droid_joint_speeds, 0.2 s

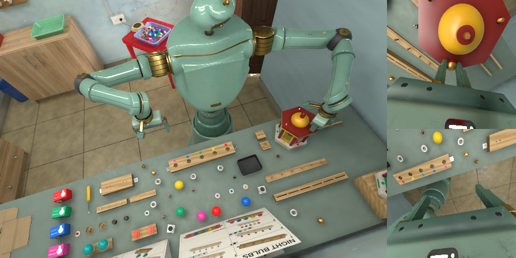R joints 132 76 -110 132 -113 117 -164, 337 -320 309, -1 0 -100, 0 -100 0, 110. L joints 102 76 -105 108 117 -96 -83, 421 411 176, -1 0 -100, -59 81 0, 22. Torso joints 336. Base. Camera 803 -149 1042, -51 0 -86, 19 98 -11

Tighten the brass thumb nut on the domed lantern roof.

[0.00, 0.00, 0.00, 0.00, 0.00, 0.00, 0.00, 0.00, -0.20, 0.01, 0.23, -0.01, 0.02, -0.06, -1.98, 1.00, 0.000, 0.000, 0.000, 0.00]
